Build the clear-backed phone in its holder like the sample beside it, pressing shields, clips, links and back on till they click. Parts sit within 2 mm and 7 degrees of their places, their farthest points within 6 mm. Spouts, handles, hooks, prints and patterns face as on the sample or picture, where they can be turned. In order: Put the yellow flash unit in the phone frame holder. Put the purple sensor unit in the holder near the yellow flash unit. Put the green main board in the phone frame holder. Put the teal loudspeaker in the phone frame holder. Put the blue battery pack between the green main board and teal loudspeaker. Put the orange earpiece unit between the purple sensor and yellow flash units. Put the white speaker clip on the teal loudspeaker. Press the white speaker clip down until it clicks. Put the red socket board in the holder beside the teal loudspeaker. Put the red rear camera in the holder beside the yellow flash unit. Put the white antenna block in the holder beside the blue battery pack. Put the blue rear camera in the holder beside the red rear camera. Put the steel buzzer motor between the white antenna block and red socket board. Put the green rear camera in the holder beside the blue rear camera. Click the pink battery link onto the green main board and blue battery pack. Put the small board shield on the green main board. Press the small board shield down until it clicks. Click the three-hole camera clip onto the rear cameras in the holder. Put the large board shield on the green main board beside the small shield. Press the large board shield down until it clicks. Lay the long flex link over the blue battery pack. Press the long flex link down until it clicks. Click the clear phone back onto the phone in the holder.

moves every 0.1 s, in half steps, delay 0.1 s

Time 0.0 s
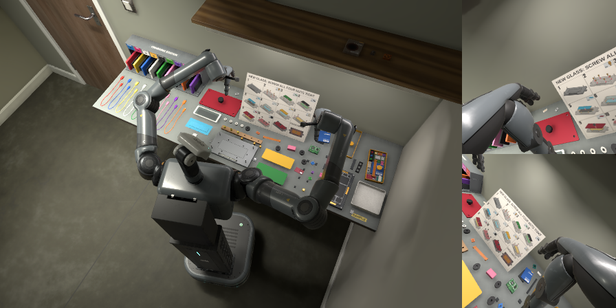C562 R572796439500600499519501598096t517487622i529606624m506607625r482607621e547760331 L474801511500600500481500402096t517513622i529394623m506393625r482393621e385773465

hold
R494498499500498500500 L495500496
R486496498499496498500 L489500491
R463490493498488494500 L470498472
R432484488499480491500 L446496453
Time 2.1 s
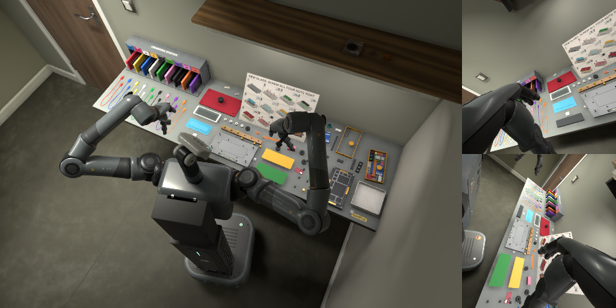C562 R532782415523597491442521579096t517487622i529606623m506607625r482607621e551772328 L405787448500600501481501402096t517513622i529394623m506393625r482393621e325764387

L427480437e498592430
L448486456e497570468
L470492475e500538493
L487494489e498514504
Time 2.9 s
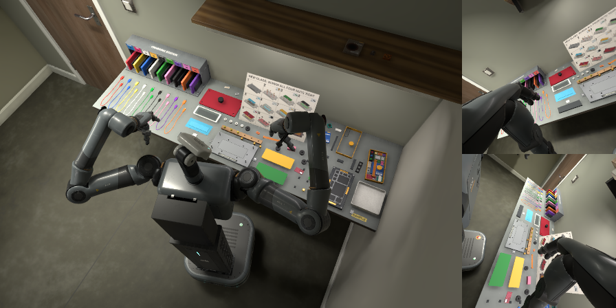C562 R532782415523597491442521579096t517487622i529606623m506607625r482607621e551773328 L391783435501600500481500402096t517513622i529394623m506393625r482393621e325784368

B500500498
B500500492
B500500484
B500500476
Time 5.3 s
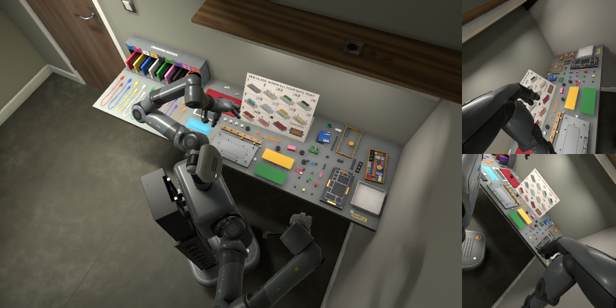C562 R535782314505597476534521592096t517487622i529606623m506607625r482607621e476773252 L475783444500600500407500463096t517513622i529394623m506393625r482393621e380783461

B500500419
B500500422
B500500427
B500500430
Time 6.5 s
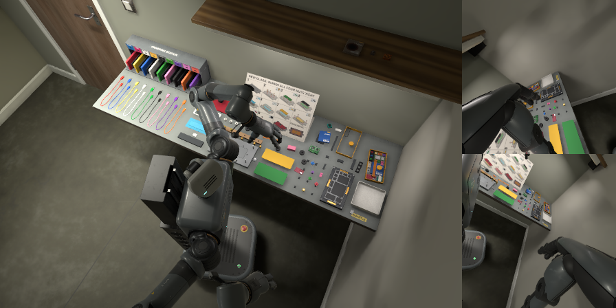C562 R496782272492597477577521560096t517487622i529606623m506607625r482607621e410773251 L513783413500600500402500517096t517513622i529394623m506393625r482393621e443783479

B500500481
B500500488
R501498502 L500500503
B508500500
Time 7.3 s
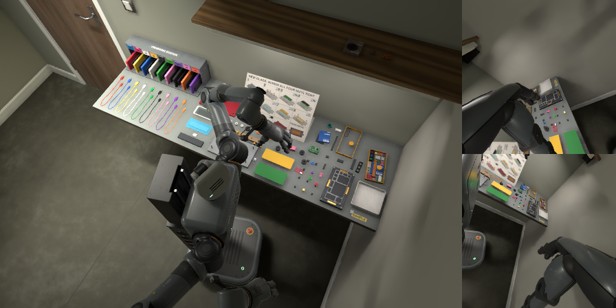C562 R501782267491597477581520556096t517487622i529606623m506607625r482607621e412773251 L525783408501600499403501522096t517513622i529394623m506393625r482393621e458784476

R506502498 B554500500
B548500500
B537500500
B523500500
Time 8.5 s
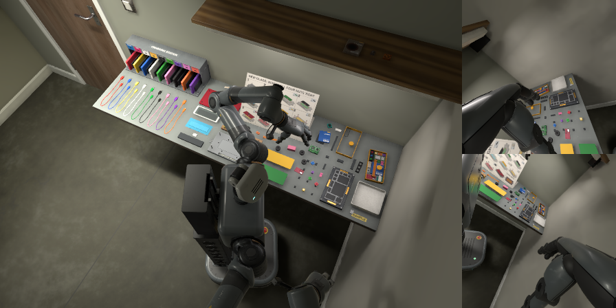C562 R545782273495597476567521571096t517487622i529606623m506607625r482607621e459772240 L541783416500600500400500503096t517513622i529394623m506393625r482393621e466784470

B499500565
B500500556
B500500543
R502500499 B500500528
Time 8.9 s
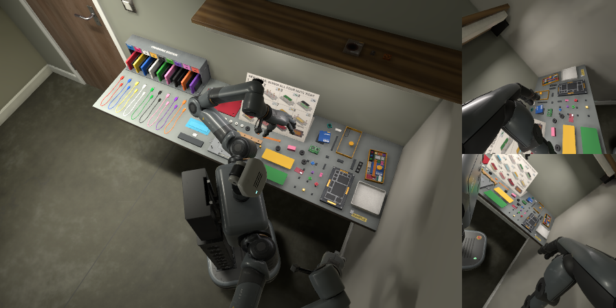C562 R558782287500597475553521582096t517487622i529606623m506607625r482607621e482772239 L528783427500600500401500484096t517513622i529394623m506393625r482393621e444784466

B500500511
R498500497
hold
L502500499
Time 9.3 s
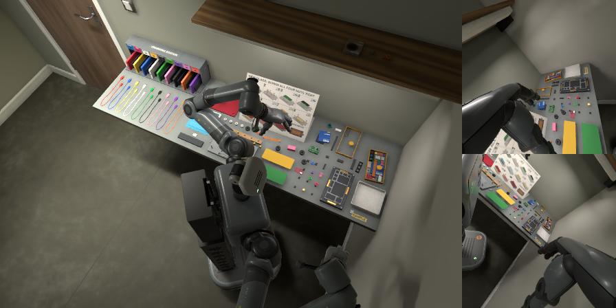C562 R561782290500597475550521584096t517487622i529606623m506607625r482607621e488772239 L525783428500600500402500481096t517513622i529394623m506393625r482393621e438784464

hold
hold
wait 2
Lm500501500
Lm500515500r501508501
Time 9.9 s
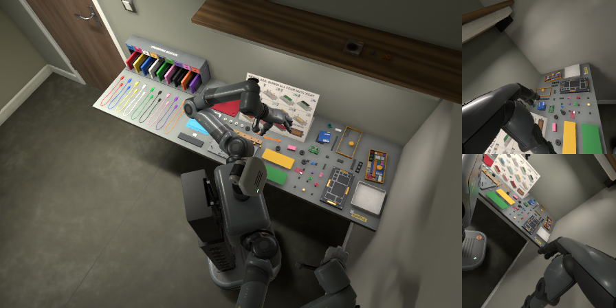C562 R560782290500597475550521584096t517487622i529606623m506607625r482607621e487772239 L526783428500600500402500481096t517513622i529394623m506393625r482393621e439784464

Lm500547486r503537497
Li500501500m500555466r505562472
Lm500542454r504554453
Lm500518465r501527452
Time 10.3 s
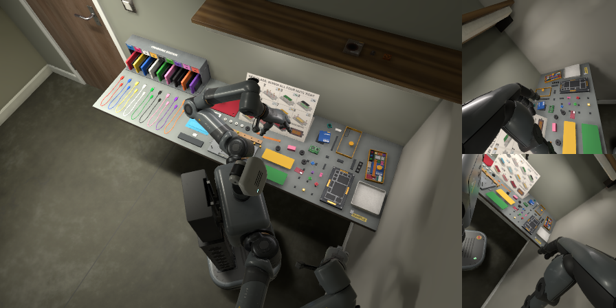C562 R560782290500597475550521584096t517487622i529606623m506607625r482607621e487772239 L526783428500600500402500481080t517513622i529394624m506438610r486433616e438784464

hold
Lr500500490
Lr500500497
L502498499499500498500m500500499
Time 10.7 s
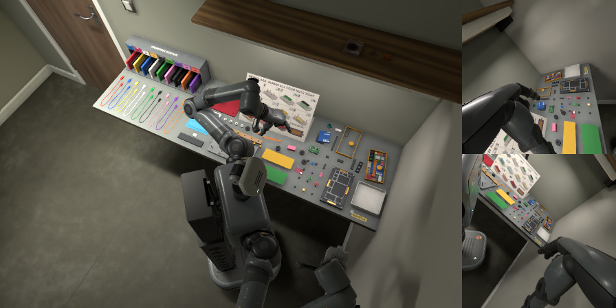C562 R560782290500597475550521584096t517487622i529606623m506607625r482607621e487772239 L526783428500600500402500481071t517513622i529395624m506456576r487460568e438784464

L505498496498498497500r500500499e506502505
L519492489493498490500e513500511
L541484478484496482500e518494514
L563472461474494472500e519482513
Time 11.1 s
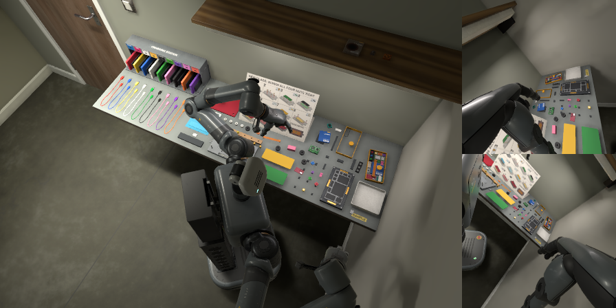C562 R560782290500597475550521584096t517487622i529606623m506607625r482607621e487773239 L527783427503600497402503480071t517513622i529395624m506456575r487460567e440784465

L581460444463492463500e525478517
L586448431452494458500
L582438423443498455500
L572430423437502457500
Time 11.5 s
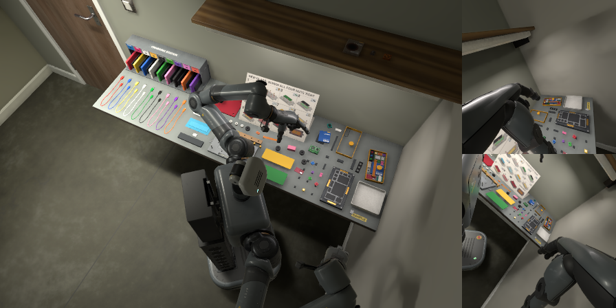C562 R560782290501597475550521584096t517487622i529606623m506607625r482607621e487773239 L544774415528592473406520472071t517513622i529395623m506456575r487460567e446779469

L560424422432506461500
L545418426428510466500
L532414428423514469500
L517412435421518473500
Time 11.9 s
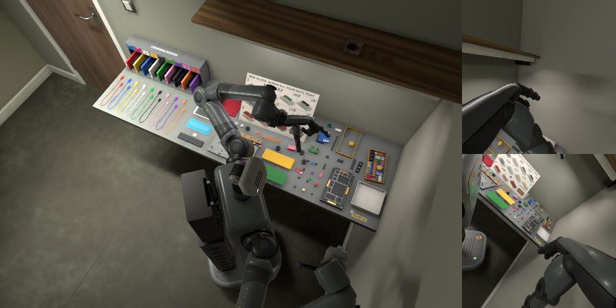C562 R560782290501597475550521584096t517487622i529606623m506607625r482607621e487773239 L558757397548558434412530463071t517513622i529395623m506456575r487460567e452775472

L504410445421524476500
L495420459429524480500
L491440477446522487500
L488454487459520491500
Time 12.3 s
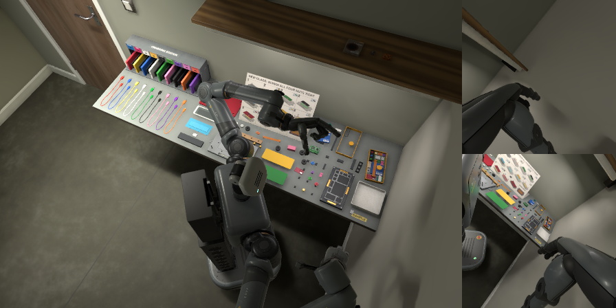C562 R561782290500597475550521584096t517487622i529606623m506607625r482607621e487773239 L560737385541506409411524462071t517513622i529395623m506456575r487460567e457770474

L487458492463518493500
L486454495458518493500
L480430507441524491500
L478408524426526487500
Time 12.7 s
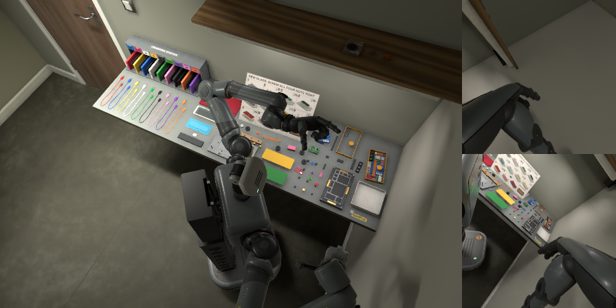C562 R561782290500597475550521584096t517487622i529606623m506607625r482607621e487773239 L557726382527476407407518468071t517513622i529395623m506456575r487460567e457767473

L483404555415524485500
L499422577415518492500
L532462571429516514500
L560500553446516534500
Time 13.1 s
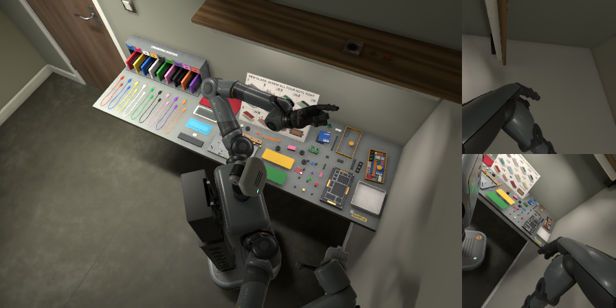C562 R561782290500597475550521584096t517487622i529606623m506607625r482607621e487773239 L553705393508426433403510477071t517513622i529395623m506456575r487460567e462764474

L572524542452518542500
L574534538453518544500
L576542536454518546500
L576550536454516546500
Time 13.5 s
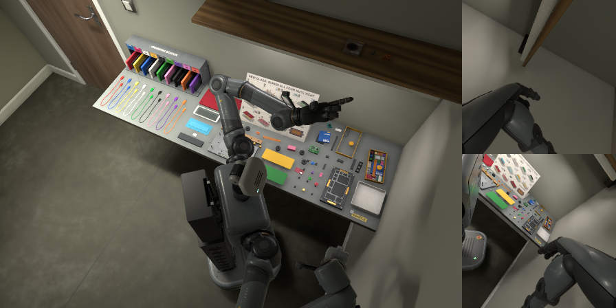C562 R561782290500597475550521584096t517487622i529606623m506607625r482607621e487773239 L568708405525411462403476492071t517513622i529395623m506456575r487460567e471765477

L573558536454514546500
L571566533453514544500
L570574531451512545500
L564578527452510547500
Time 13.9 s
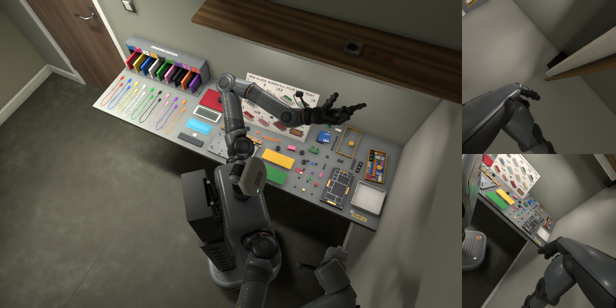C562 R560782290501597475550521584096t517487622i529606623m506607625r482607621e487773239 L585720413552415489417447517071t517513622i529395623m506456575r487460567e478768480

L559584524454510546500
L554590520454510546500
L549598516452508547500
L543600511452506547500e518504501
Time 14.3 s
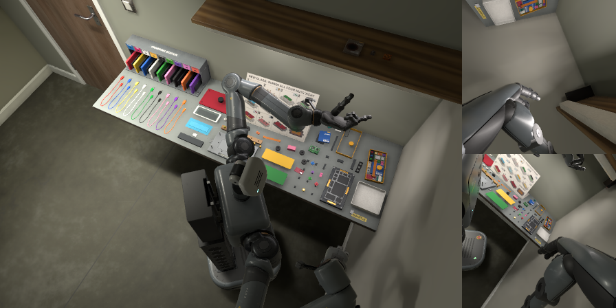C562 R560782290500597475550521584096t517487622i529606623m506607625r482607621e487773239 L599740419577437510440433544071t517513622i529395623m506456575r487460567e483770481

L536602506452504547500
L528602502454504546500
L522606496452504547500
L517606493452502547500
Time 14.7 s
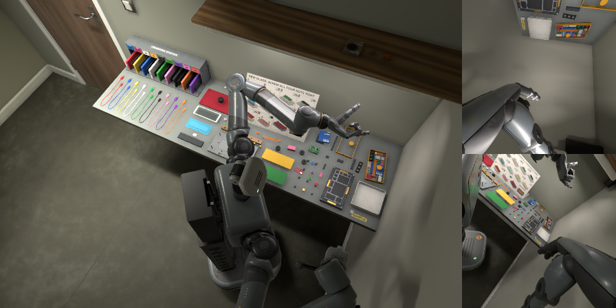C562 R561782290500597475550521584096t517487622i529606623m506607625r482607621e487773239 L608763421594473523465437570071t517513622i529395623m506456575r487460567e487772482

L508606487454502546500
L501604482455502547500
L492600476454502548500
L486598473455500550500
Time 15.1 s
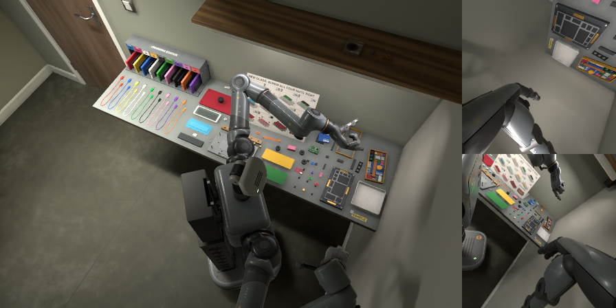C562 R561782290500597475550521584096t517487622i529606623m506607625r482607621e487773239 L610788419596515524485457589071t517513622i529395623m506456575r487460567e491774482

L478602476459496552500
L469606481464492556500
L459602481469492560500
L452596478470490561500
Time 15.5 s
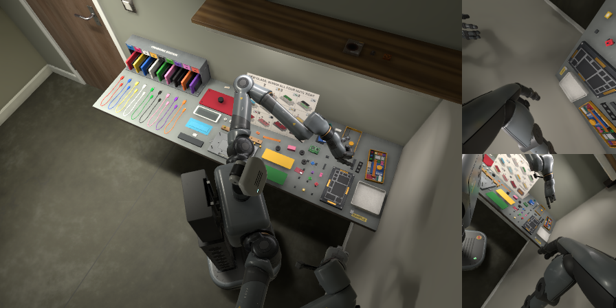C562 R561782290500597475550521584096t517487622i529606623m506607625r482607621e487773239 L605811413582556515494483598071t517513622i529395623m506456575r487460567e494777483

L454582484472482557500
L461568494474472553500e516508498
L466556497478466551500e513502498
L469550498479462550500
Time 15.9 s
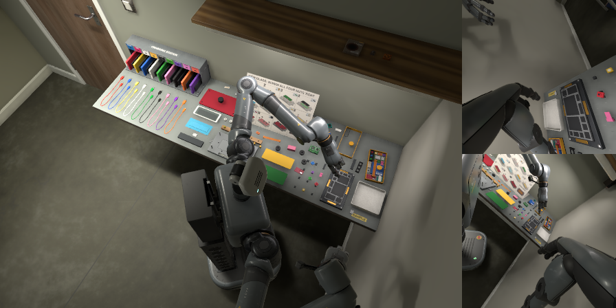C562 R561782290500597475550521584096t517487622i529606623m506607625r482607621e487772239 L594831410549587508484500599071t517513622i529395623m506456575r487460567e498780483

L472546498481460548500
L473542500483464545500
L476534500489470535500
L482522499492478526500
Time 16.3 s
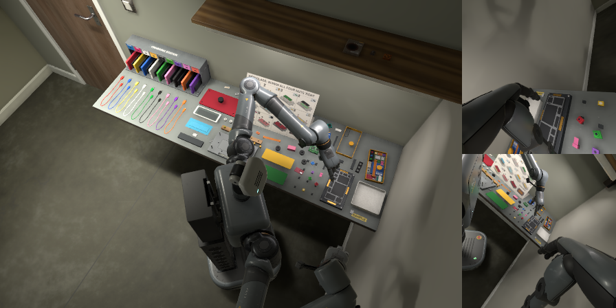C562 R561782290500597475550521584096t517487622i529606623m506607625r482607621e487773239 L586841409514599503456503590071t517513622i529395623m506456575r487460567e500781483

L489512498496486515500
L497506500499494508500
L500502500500498503500
hold
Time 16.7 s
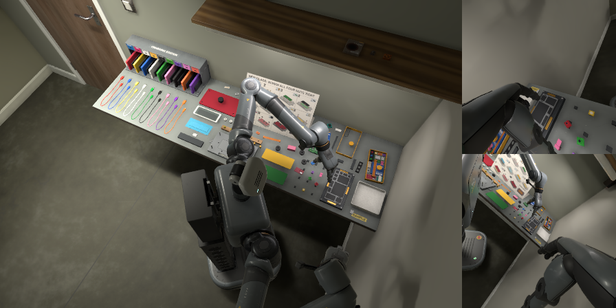C562 R560782290500597475550521584096t517487622i529606623m506607625r482607621e487773239 L583845409500600500445500584071t517513622i529395623m506456575r487460567e501782483

hold
Li500501501
L500502500t500494502i499511502
L500504500t500489502i499517500
L500510500t500488501
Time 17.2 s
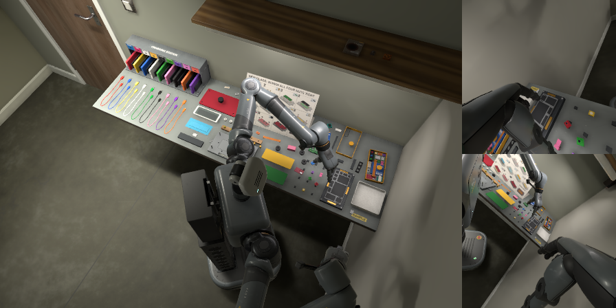C562 R560782290500597475550521584096t517487622i529606623m506607625r482607621e487773239 L583845409500600500445500584068t517512622i529398625m506456575r487460567e501782483

L500516500t500489499i499510492
L499520498t500490494i500510486
L496520498500504500500t500488487i499510486
L488522494500512500500t500488486i499510492
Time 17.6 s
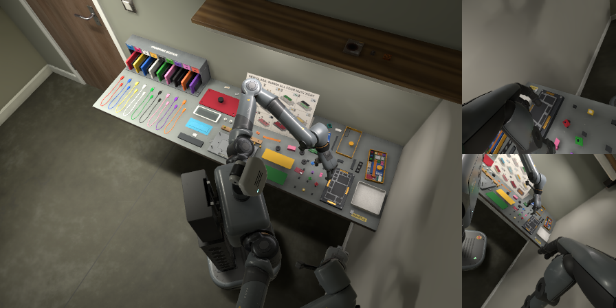C562 R561782290500597475550521584096t517487622i529606623m506607625r482607621e487773239 L583848409500600500445500584043t517496622i527418617m506456575r487460567e502783483

L482522489500522500500t500490489i499510497
L474522482500534500500t500490495i499511500
L469520478500540500500t500491498i500505500
L465520479500544500500t500489500i500505500
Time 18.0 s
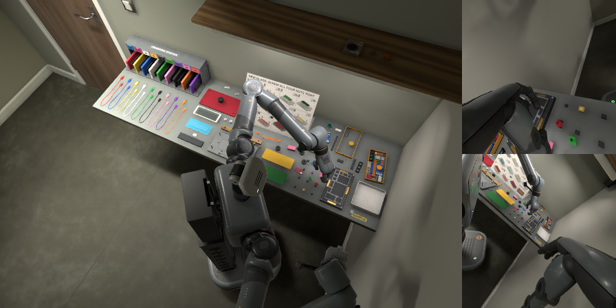C562 R560782290500597475550521584096t517487622i529606623m506607625r482607621e487773239 L580853406500600500459500591022t517482608i526431609m506456575r487460567e503786483

L464522477500546500500t500501500i500502499r500500499
L465522479500546500500t500498499i499507497m500500498r500500497
L465522476500544500500t500501500i500502500m500501500r500500499e525514494
L465520476500544500500t500497500i500500501m500500501r500500501
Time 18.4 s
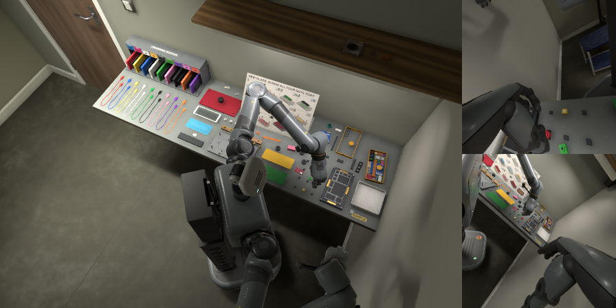C562 R560782290500597475550521584096t517487622i529606623m506607625r482607621e487773239 L572857401500600500492500600014t517476608i526436608m506456574r487460566e507789482

L466520477500542500500t500496500m500500501
L470522482501536502500t501496499i500503499m500500499r500500501
L478522486501528502500t500499500i500499500m500499500
L487522492500518500500t500499500i500499500m500500501
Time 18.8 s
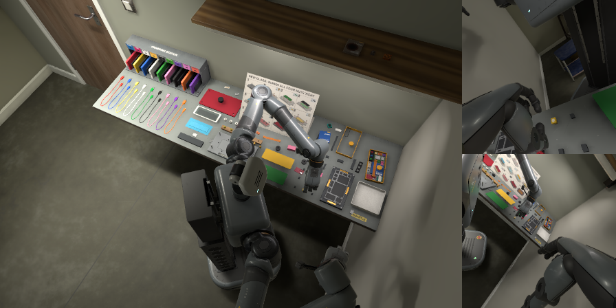C562 R560782290500597475550521584096t517487622i529606623m506607625r482607621e487772239 L565862397500600500522500598009t518472607i525437609m506456575r487460567e513793481

L495522496m500500501
L497520500
L500518500500500500500
L500512500
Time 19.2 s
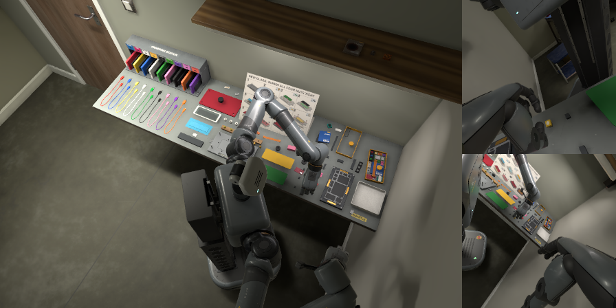C562 R561782290500597475550521584096t517487622i529606623m506607625r482607621e487772239 L563867395500600500530500595008t518471607i525436609m506456575r487460567e515796480

L500506500
L500502500
hold
hold
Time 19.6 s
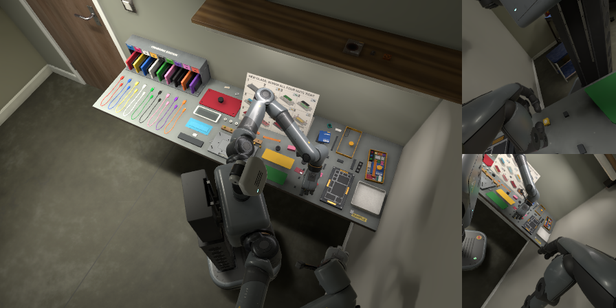C562 R560782290500597475550521584096t517487622i529606623m506607625r482607621e487772239 L563868395500600500530500595008t518471607i525436609m506456575r487460567e515797480

L499508498
L499514498
L499518498500502500500
L499516498
L500514500
